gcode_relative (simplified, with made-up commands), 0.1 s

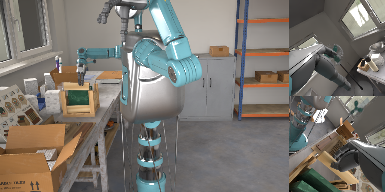R 351 -513 238, 9 6 -99, 21 98 8, 4, tips 15 36 124, 24 55 126, 6 55 126. L 216 563 631, 40 32 -86, -57 -64 -51, 96, tips 15 12 123, 21 -106 124, 4 -106 125. Base. Camera 296 1397 666, -19 -94 -27, -98 20 -3

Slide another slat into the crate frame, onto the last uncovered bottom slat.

T1 G91 G1 X-0.8 Y0.2 Z-1.7 A0.0 B0.0 C0.0 S0.0
